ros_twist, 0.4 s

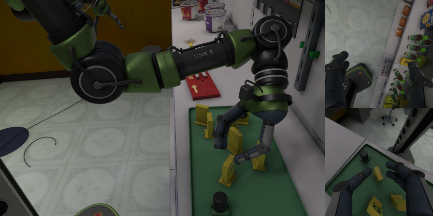R 327 -519 1068, -63 16 -76, 13 99 10, 30, tips 0 -24 145, 12 23 146, -12 23 146. L 640 496 1054, 14 3 -99, 82 -56 10, 126, tips 0 75 145, 12 -74 147, -12 -74 147. Base. Camera 7 -724 1438, 50 65 -57, 75 -66 -10

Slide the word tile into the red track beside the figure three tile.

right_twist: {linear: {x: 0.001, y: 0.000, z: -0.087}, angular: {x: 0.00, y: 0.00, z: 0.00}}
right_gripper: {position: 0.030}
right_thumb: {thumb_x: 0.000, thumb_y: 0.000, thumb_z: 0.000}
right_index: {index_x: 0.000, index_y: 0.000, index_z: 0.000}
right_middle: {middle_x: 0.000, middle_y: 0.000, middle_z: 0.000}
left_twist: {linear: {x: 0.000, y: 0.000, z: 0.000}, angular: {x: 0.00, y: 0.00, z: 0.00}}
left_gripper: {position: 0.126}
left_thumb: {thumb_x: 0.000, thumb_y: 0.000, thumb_z: 0.000}
left_index: {index_x: 0.000, index_y: 0.000, index_z: 0.000}
left_middle: {middle_x: 0.000, middle_y: 0.000, middle_z: 0.000}
cmd_vel: {linear: {x: 0.000, y: 0.000}, angular: {z: 0.000}}
